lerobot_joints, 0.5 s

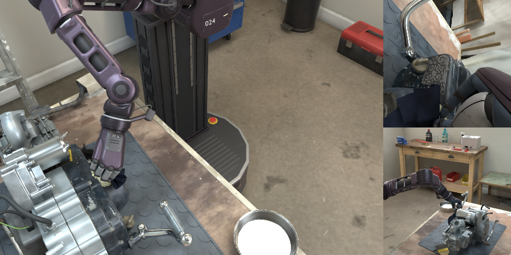R joints 5 117 -36 117 -132 53 -111, 346 -538 174, -22 -40 -89, 87 -50 1, 0, tips 12 31 104, 14 44 104, 5 36 57, -8 35 51, -18 33 46. Torso joints 572. Camera 843 -685 851, -53 42 -74, 63 77 -1
{"j1.pos": 5.1, "j2.pos": 117.2, "j3.pos": -35.9, "j4.pos": 116.9, "j5.pos": -132.5, "j6.pos": 53.4, "j7.pos": -111.0, "grip.pos": 0, "thumb_x.pos": 12.4, "thumb_y.pos": 30.9, "thumb_z.pos": 103.8, "index_x.pos": 14.0, "index_y.pos": 44.0, "index_z.pos": 104.4, "middle_x.pos": 5.3, "middle_y.pos": 36.4, "middle_z.pos": 57.2, "ring_x.pos": -8.3, "ring_y.pos": 34.7, "ring_z.pos": 50.8, "little_x.pos": -17.7, "little_y.pos": 33.4, "little_z.pos": 46.1, "t1.pos": 572.0}

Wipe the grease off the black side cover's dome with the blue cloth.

{"j1.pos": 3.1, "j2.pos": 121.6, "j3.pos": -25.9, "j4.pos": 120.1, "j5.pos": -123.6, "j6.pos": 58.6, "j7.pos": -113.2, "grip.pos": 0, "thumb_x.pos": 12.7, "thumb_y.pos": 33.3, "thumb_z.pos": 103.1, "index_x.pos": 14.1, "index_y.pos": 42.8, "index_z.pos": 104.0, "middle_x.pos": 5.3, "middle_y.pos": 36.4, "middle_z.pos": 57.3, "ring_x.pos": -8.5, "ring_y.pos": 34.5, "ring_z.pos": 49.9, "little_x.pos": -17.4, "little_y.pos": 33.4, "little_z.pos": 46.2, "t1.pos": 572.0}
